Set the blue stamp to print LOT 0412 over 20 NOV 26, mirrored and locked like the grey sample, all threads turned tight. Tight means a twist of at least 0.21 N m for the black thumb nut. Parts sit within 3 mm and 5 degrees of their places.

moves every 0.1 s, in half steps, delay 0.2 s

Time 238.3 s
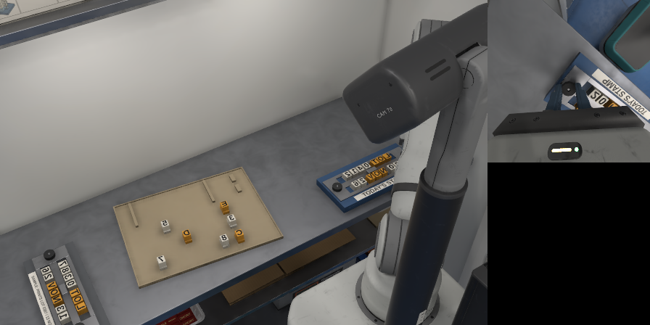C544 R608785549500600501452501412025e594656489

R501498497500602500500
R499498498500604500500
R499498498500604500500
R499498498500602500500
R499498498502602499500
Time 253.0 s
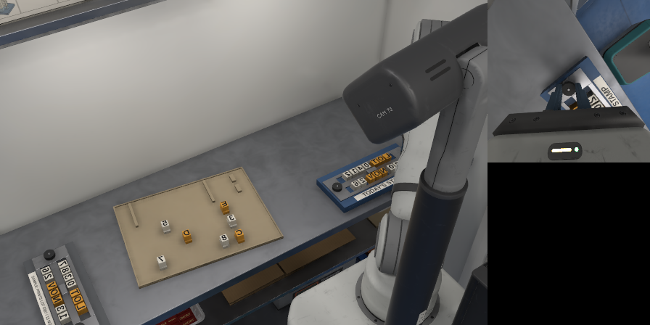C544 R609785549500600501471501404025e594656489

R500500500502612499500
R500500500502610499500
R500500500502610499500
R499500498502612499500
R499500498502612499500
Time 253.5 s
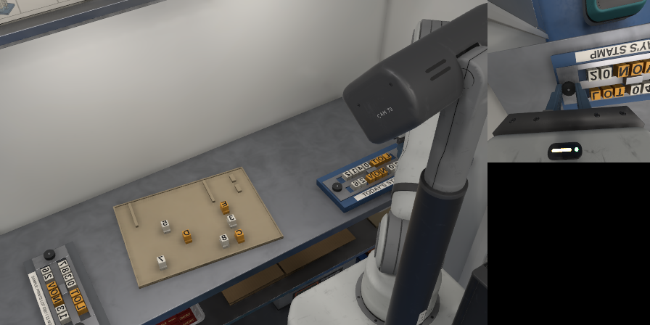C544 R609785549500600500403500477025e594656489

R499500498502610499500
R497500499502610499500
R497500499502610499500
R497498499500610500500
R497498499500610500500
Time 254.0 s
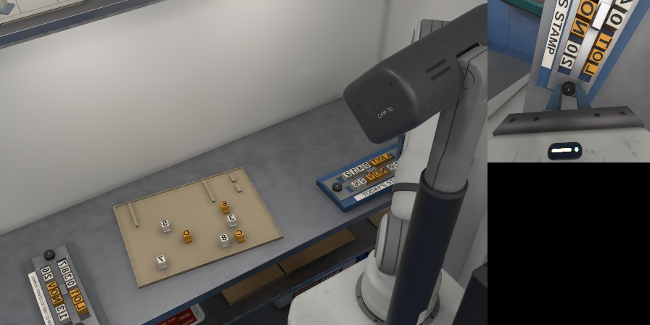C544 R609785549500600501424499565025e594656489

R497498499500612500500
R497498499500612500500
R497498499500610500500
R497498499502610499500
R498498501502610499500
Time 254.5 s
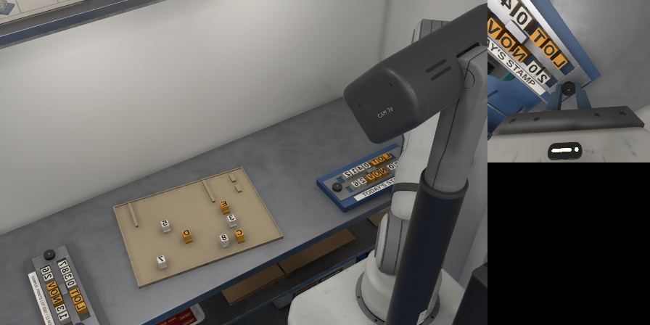C544 R609785549500600501528500596025e594656489

R498498501502610499500
R498498501502608499500
R498498501502592499500
R498498501502570499500
R498498501502540499500
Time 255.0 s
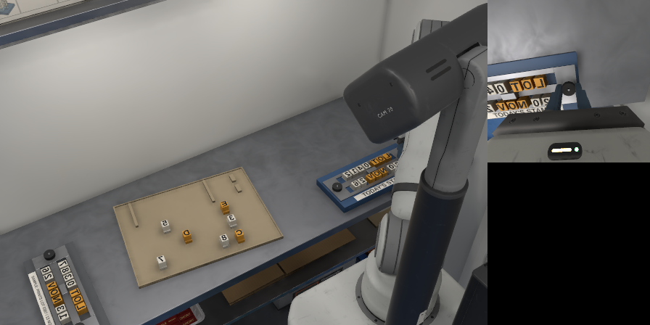C544 R609785549500600500595500530025e594656489

R498498501502514499500
hold
hold
R498498501502500499510
R498498501502500499509
hold
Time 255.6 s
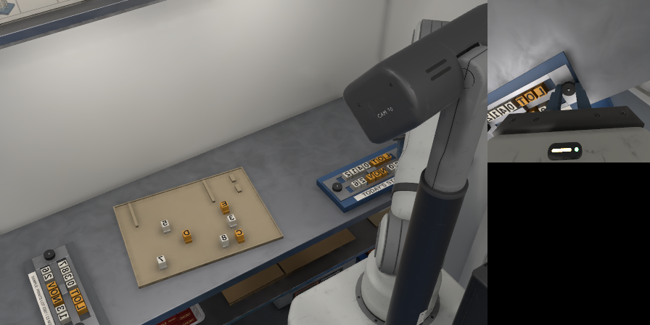C544 R609785549500600500599500512025e594656489

hold
R502500499500484500500
R502500499500460500500
R500500500500436500500
R500500500500414500500
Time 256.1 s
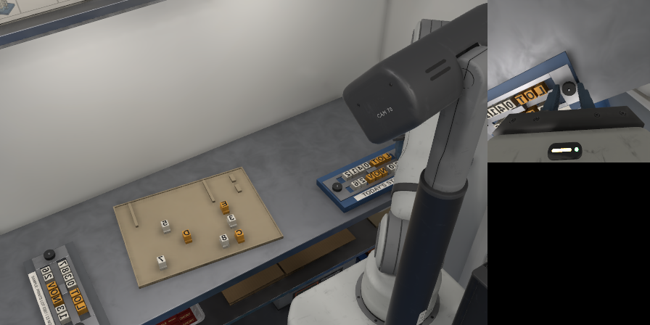C544 R609785549500600501597500526034e594656489

R500500500500402500500
R500500500500398500500
R500498500500398500500
R500498500500398500500
R500500500500398500500
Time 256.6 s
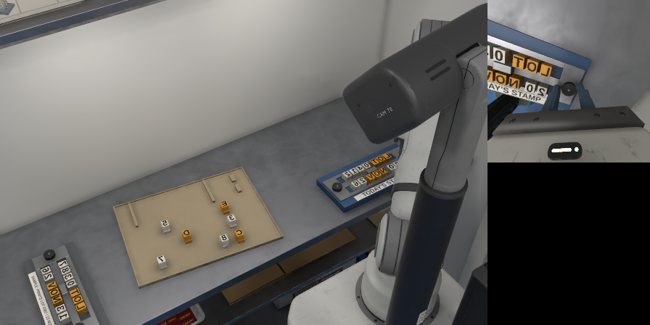C544 R609785549500600501541499591034e594656489

R500500500499398498500
R500500500499396498500
R499500498500396500500
R499500498498398501500
R500498500498398501500
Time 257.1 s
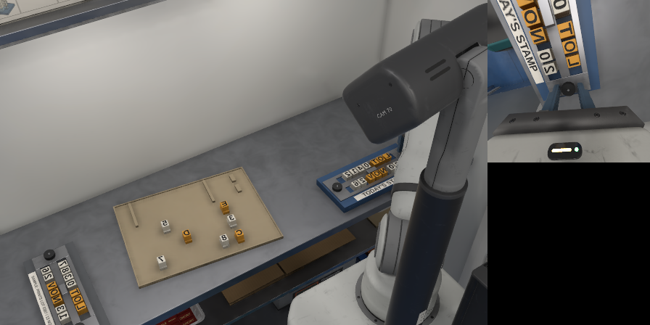C544 R608785549500600501448499585034e593656489

R500498500500398500500
R502500499500398500500
R500500500500398500500
R500500500499398498500
R500500500499398498500
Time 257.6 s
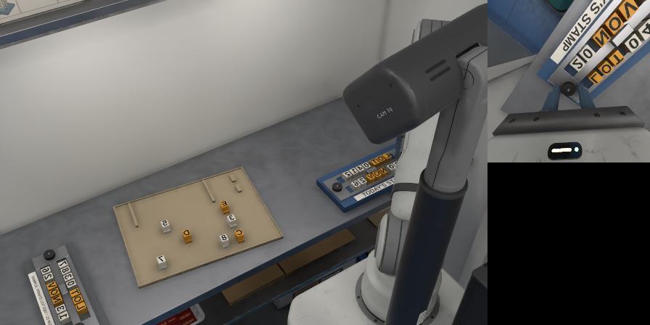C544 R609785549500600501400500506034e594656489

R500500500500398500500
R500500500500398500500
R500500500500398500500
R500498500500398500500
R500498500500398500500
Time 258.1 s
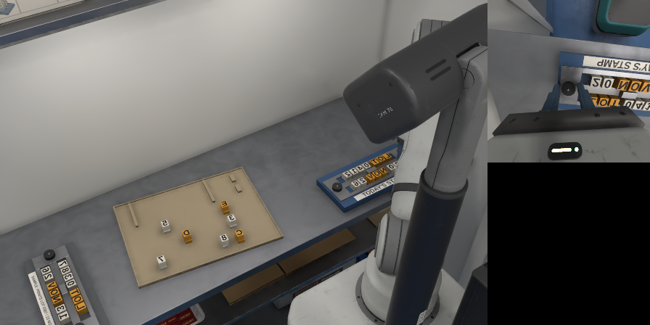C544 R608785549500600501438501421034e593656489

R500500500500406500500
R500500500499422498500
R500500500499448498500
R500500500500478500500
hold
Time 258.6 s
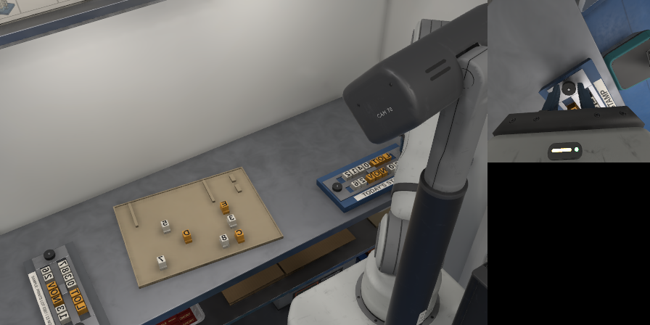C544 R608785549500600501510501401034e593656489

R502500499500500500500
hold
R499498498500500500466
hold
hold
R500500500
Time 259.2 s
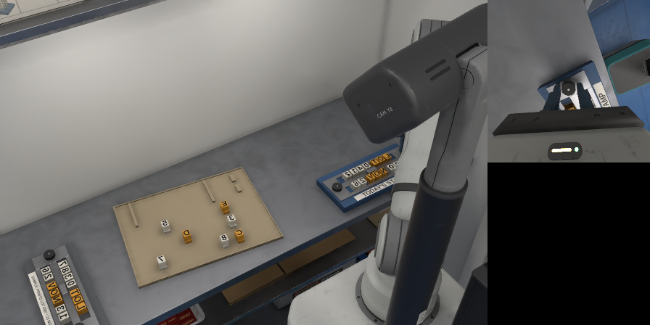C544 R608784549500600501513501401026e593656489

hold
hold
R500500500500514500500
R500500500500540500500
R500500500500566500500
R500500500500588500500
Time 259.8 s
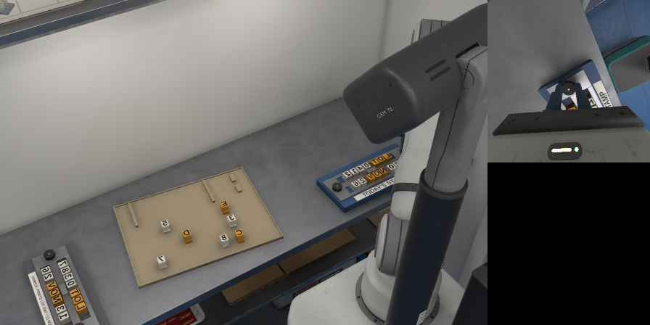C544 R608784549500600501499501400025e593656489

R500500500500600500500
R500500500501602502500
R499500498503604501500
R499500498502604499500
R499500498500604500500
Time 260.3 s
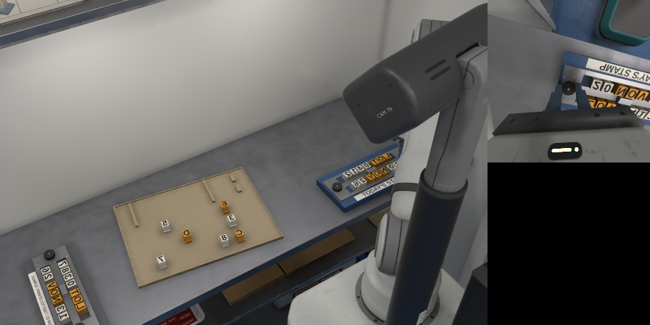C544 R609784549500600501421500439025e594656489

R499500498500604500500
R499500498500604500500
R499500498500604500500
R499500498502604499500
R499500498502604499500
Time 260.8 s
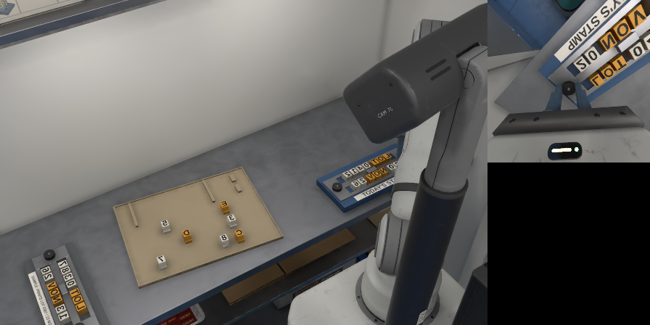C544 R609785549500600501403500522025e594656489

R497500499500604500500
R497500499500604500500
R497500499500594500500
R497500499500578500500
R497500499500560500500
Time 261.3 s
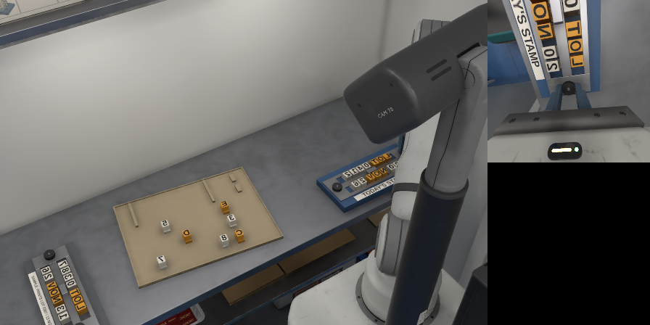C544 R609785549500600501471500596025e594656489

R497500499500544500500
R497500499500538500500
R497500499500544500500
R497500499500550500500
R497500499500552500500
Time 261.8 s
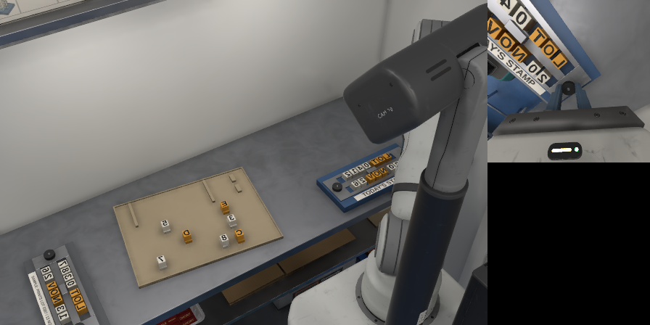C544 R609785549500600501517499599025e594656489

R497498499501548502500
R498498501501542502500
R498498501500530500500
hold
hold
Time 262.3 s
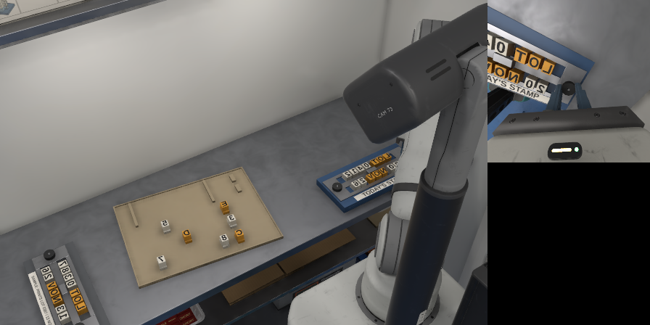C544 R609785549500600501551499586025e594656489

hold
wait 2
R498500501501504502521
hold
R498500501500502500500
hold
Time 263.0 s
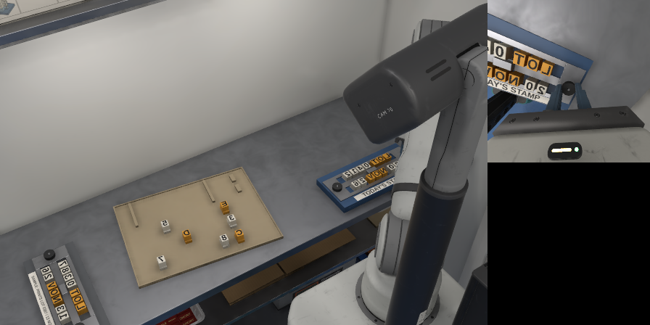C544 R609785549500600501554500584031e594656489

hold
hold
R499490498
R499476498
R499454498
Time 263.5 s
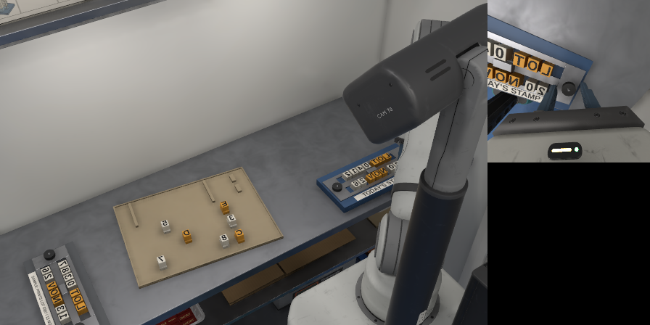C544 R608784549500600500554500584046e593656489

R501430497
R498414486
R491406467
R484410443
R480424425
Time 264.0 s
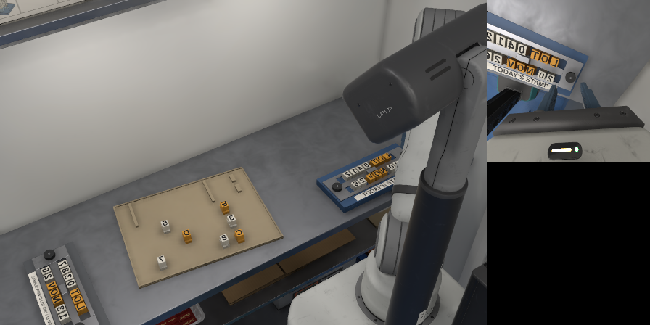C544 R607765545500600501554499584046e591643480

R478442417500500500500
R479454419
R483464433
R488474451
R492484469
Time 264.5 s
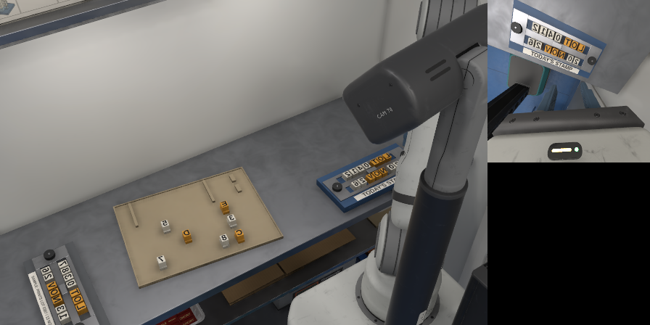C544 R602749525500600502554499584046e586625461

R494492483
R498496490
hold
hold
hold
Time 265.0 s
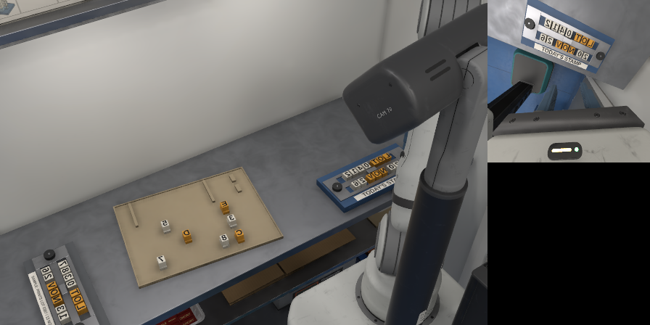C544 R601747520500600501554499584046e584623456

hold
hold
hold
hold
hold
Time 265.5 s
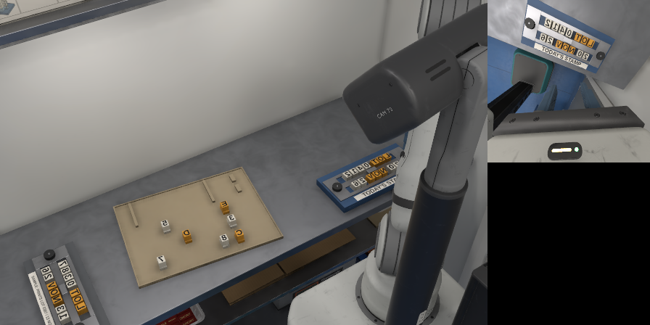C544 R601747520500600501554499584046e584623456

hold
hold
